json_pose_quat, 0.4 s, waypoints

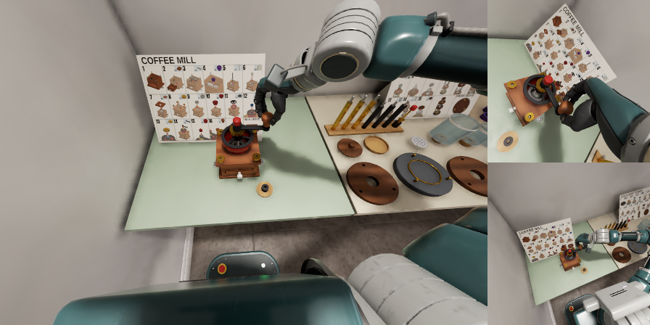R 451 -94 224, 0 1 -100, 87 50 1, 23, tips 15 28 124, 23 67 126, 6 66 125, -10 43 56, -22 41 51. Base. Camera 122 -8 517, 54 -3 -84, -7 -100 0
{"arm": {"position": [0.451, -0.094, 0.224], "rotation": [0.004, -0.501, -0.865, -0.007], "gripper": 0.023, "thumb": [0.015, 0.028, 0.124], "index": [0.023, 0.067, 0.126], "middle": [0.006, 0.066, 0.125], "ring": [-0.010, 0.043, 0.056], "little": [-0.022, 0.041, 0.051]}, "base": [0.000, 0.000, 0.000]}

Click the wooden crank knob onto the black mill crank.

{"arm": {"position": [0.451, -0.094, 0.220], "gripper": 0.008, "thumb": [0.018, 0.061, 0.111], "index": [0.021, 0.049, 0.120], "middle": [0.006, 0.050, 0.119], "little": [-0.021, 0.041, 0.052]}}
